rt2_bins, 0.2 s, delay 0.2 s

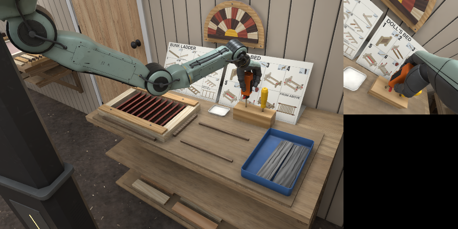R 705 -469 1024, 4 -4 -100, 96 -28 5, 36, tips 18 30 148, 26 84 150, 5 86 150, -16 77 146. Camera -413 -659 1642, 73 40 -56, 41 -91 -12

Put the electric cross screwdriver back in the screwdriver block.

0 128 128 122 128 128 128 208 126 113 135 128 139 132 128 135 130 128 128 128
